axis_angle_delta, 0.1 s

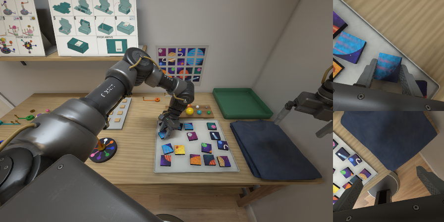R 590 -232 270, 0 0 -100, 0 -100 0, 110. L 495 259 33, -34 22 -91, 53 85 0, 45. Base. Head 29 43. Camera 124 40 608, 64 35 -68, 48 -88 0

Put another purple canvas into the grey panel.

right position: -0.1 0.0 0.0
left position: -0.3 1.7 2.6; rotation: 0.00 0.01 -1.00 6.1; gripper: 4.1
base: 0.0 0.0 0.0
